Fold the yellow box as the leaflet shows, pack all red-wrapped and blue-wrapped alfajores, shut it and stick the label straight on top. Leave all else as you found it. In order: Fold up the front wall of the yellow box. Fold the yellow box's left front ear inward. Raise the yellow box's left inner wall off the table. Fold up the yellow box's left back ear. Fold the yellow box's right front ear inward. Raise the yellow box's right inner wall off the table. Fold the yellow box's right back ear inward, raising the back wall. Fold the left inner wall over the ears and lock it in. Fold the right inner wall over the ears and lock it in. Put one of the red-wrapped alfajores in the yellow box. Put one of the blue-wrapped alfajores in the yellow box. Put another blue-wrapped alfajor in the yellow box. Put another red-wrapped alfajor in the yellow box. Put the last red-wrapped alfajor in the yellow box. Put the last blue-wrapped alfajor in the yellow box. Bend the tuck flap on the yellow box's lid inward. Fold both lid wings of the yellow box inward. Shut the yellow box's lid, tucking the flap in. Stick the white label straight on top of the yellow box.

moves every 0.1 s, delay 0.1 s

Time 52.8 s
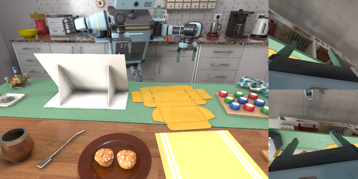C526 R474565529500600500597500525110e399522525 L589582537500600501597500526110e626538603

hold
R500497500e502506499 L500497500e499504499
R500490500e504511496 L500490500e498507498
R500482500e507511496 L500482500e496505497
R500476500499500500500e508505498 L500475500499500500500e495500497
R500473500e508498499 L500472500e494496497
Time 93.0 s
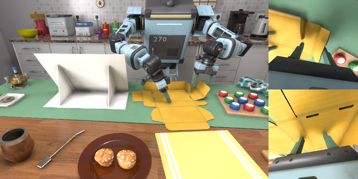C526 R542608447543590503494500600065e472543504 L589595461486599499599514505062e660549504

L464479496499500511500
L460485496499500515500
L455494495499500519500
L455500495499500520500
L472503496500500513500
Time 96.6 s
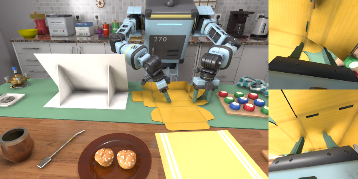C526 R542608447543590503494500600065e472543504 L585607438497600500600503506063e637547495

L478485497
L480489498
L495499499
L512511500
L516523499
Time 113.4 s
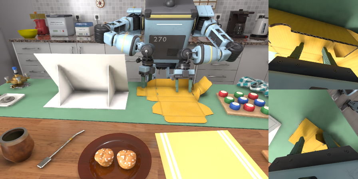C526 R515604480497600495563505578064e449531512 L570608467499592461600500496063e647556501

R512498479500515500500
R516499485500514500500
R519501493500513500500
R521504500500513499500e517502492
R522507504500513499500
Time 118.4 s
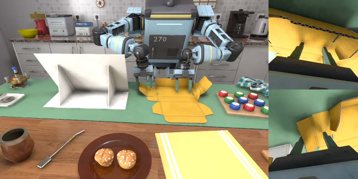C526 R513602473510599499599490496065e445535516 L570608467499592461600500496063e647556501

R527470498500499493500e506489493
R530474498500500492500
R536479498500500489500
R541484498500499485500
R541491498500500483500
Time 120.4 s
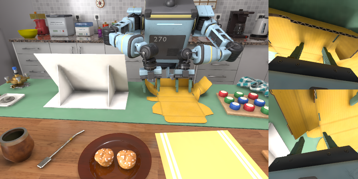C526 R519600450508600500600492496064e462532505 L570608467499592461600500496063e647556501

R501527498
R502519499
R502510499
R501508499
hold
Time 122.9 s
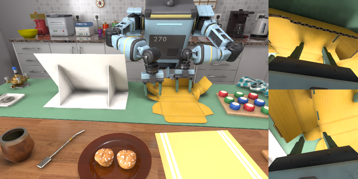C526 R522603449507600499600493496064e466534504 L570608467499592460600500496063e647556501

R506508498
R510492498
R512480498
R518477498
R524481499
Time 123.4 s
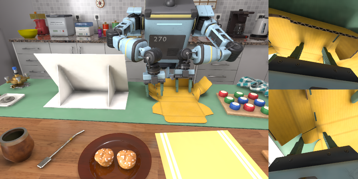C526 R524604449508600499600492496064e468536503 L570608467499592460600500496063e647556501

R529487499e519492492
R528494498501500499500e521495493
R514500497504500500500
R497503497507499502500
R488506498509499503500
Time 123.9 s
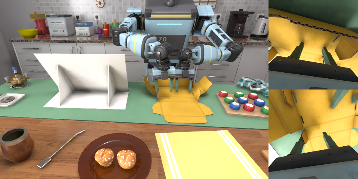C526 R535598448507600503600493496064e477532500 L570608467499592460600500496063e647556501

R486506498510500504500
R487505498510500504500
R489504498509499503500
R493503498
hold
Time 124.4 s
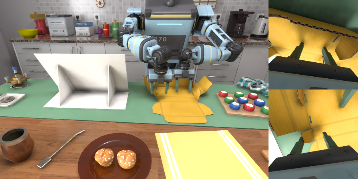C526 R529600448501598520600499497064e484533499 L570608467499592460600500496063e647556501

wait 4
R500502498
hold
hold
R500502499501500500497
hold
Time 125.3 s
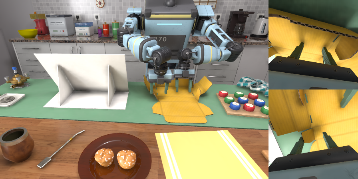C526 R528600448501598520600500497064e485534499 L570608467499592460600500496063e647556501

R500502498500500500497
hold
R500502498500500500497
hold
R500501499501500500497
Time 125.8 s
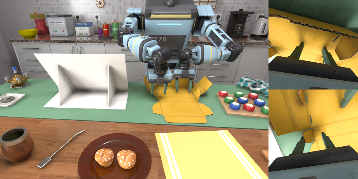C526 R528600448501598520600500497056e485534499 L570608467499592460600500496063e647556501

hold
R501501498500500500497
hold
R500502498500500500497
hold
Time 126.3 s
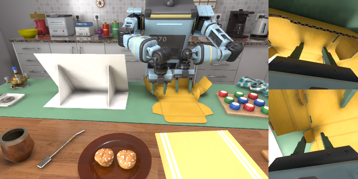C526 R529600448501598520600500496047e485534499 L570608467499592460600500496063e647556501

R500502499500500500497
hold
R500501498501500500497
hold
R500501498500500500497
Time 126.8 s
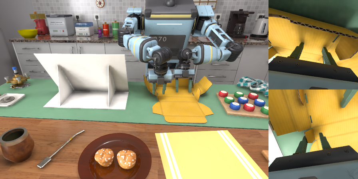C526 R529600448501598520600500496041e485534499 L570608467499592460600500496063e647556501

hold
R500502499500500500497
hold
R500502499500500500497
hold
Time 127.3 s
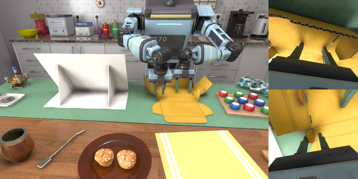C526 R529600448501598520600500497032e485534499 L570608467499592460600500496063e647556501

R500501498501500500497
hold
R500501498500500500497
hold
R500501499500500500497
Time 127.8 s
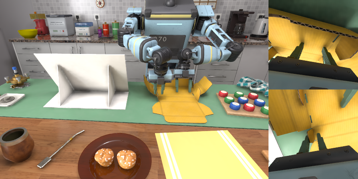C526 R529600448501598520600500497026e485534499 L570608467499592460600500496063e647556501

hold
R500502498500500500497
hold
R500502498501500500497
hold
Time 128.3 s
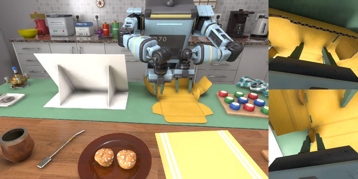C526 R529600448501598520600500497017e485534499 L570608467499592460600500496063e647556501

R500501499500500500497
hold
R500501498500500500497
hold
R500501498500500500497
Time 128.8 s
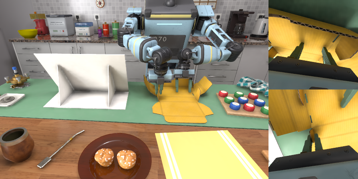C526 R529600448501598520600500497011e485534499 L570608467499592460600500496063e647556501

hold
R500502499501500500497
hold
hold
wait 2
R500499504497500500508
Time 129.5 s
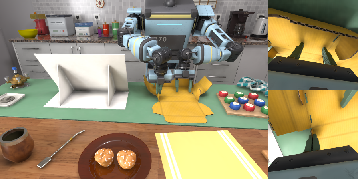C526 R529600448501598520600500497002e485534499 L570608467499592460600500496063e647556501

R500497511492500500500
R500498520490500500500e465494506
R500500527490500500508
R500507530491501500500
R500514529491501501500
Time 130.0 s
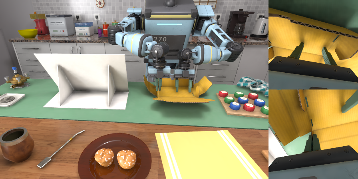C526 R529598455500600498600499497003e471531501 L570608467499592461600500496063e647556501

R500518524490501501500
R500518518490501500500
R499517512491501500500
R499515508490501500500
R499515505489501499500
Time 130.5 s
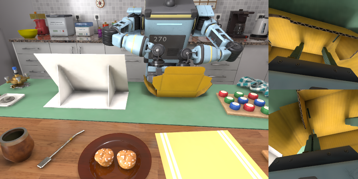C526 R529602464498597474600501497003e461533505 L570608467499592460600500496063e647556501

R499515505489500499500e495507504
R499514504491500500500
R499512502494501499500
R499510501497501499500
hold
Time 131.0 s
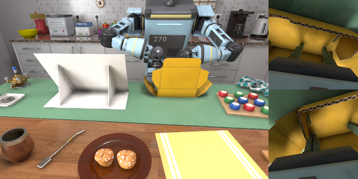C526 R529605466498589455600500496003e459536507 L570608467499592460600500496063e647556501

hold
hold
hold
R500507499500500500505 L502508501503500499495
R500507499498500500500 L501497501
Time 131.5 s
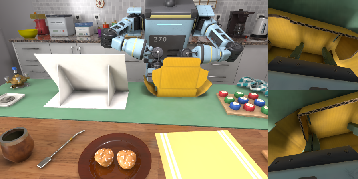C526 R529606466499589454600500496003e458536508 L570608467499592460600500496061e647556501

R500508499497500500500 L501479501502500499495e501488494
R500508499498500500500 L501462504501500500500e502481492
R500507498499500500500 L504465518503500500495
L506476532505500500500
R500506498501500499500 L509487541506500499495
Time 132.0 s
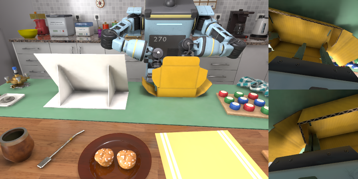C526 R530607466498586449600500496002e459538508 L571594473499593464600500496048e648551499

L509493544507500499500e507501503
L508501542507500500495e508495501
L508509537506499500500e508496501
L505521520504500500495e505505505
L502527501e503510507
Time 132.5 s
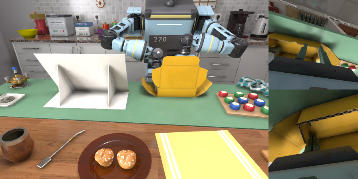C526 R530607466498586449600500496002e459538508 L576594494500597474600500497034e652549500

L500519488501500500497
L500506485
L500492492
L501481500
L505475499498500501500
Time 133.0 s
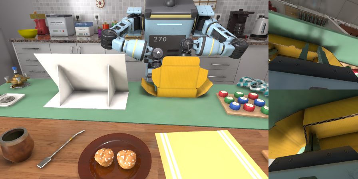C526 R530607466498586449600500496002e459538508 L576597491500597476600499496030e653551502

L512474491497500504500
L521480477495499506500
L528487464493499508500
L530491460492499509500
L529491460492499509500
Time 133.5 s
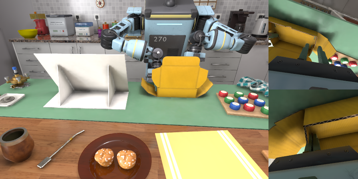C526 R530607466498586449600500496002e459538508 L586586480490594467599510497030e665545506

L524492467493500508500
L517495476495500505500
L509498487497500503500
L503500495
hold
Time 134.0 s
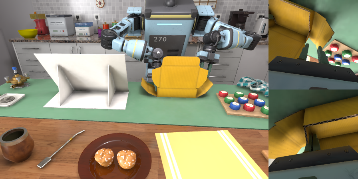C526 R530607466498586449600500496002e459538508 L596583467480589458598520496030e679542515

hold
hold
hold
L499502499
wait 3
L511501497500500501500
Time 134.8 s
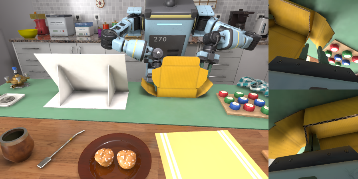C526 R530607466498586449600500496002e459538508 L595583467480589458598520496030e679542515

L523502495500501503500
R500506499 L536505494501502505500
L541510493501503507500
L530523494501502511500
L511534497501501514500
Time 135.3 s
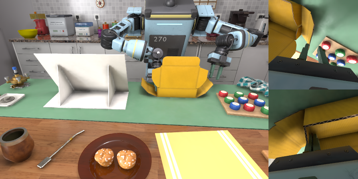C526 R530607466498586449600500496002e459538508 L611587464471587459595529494030e689539527

L489533500501501514500
L474524501500500513500e495514499
L471510501500500514500
L473501501501500516500
L475500500502500516500
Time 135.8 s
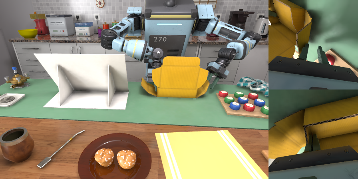C526 R530607466498586449600500496002e459538508 L604598465450577461585552493030e691544533

L475501500501501516500
L472499499501500515500
L469496499501500514500
L471495499500500509500
L475494499
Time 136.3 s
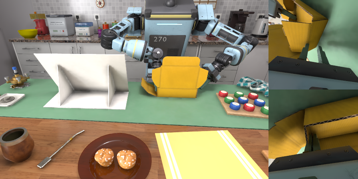C526 R530607466498586449600500496002e459538508 L589597465429560462566575495030e688551532

L479496500
hold
L490502501
hold
hold
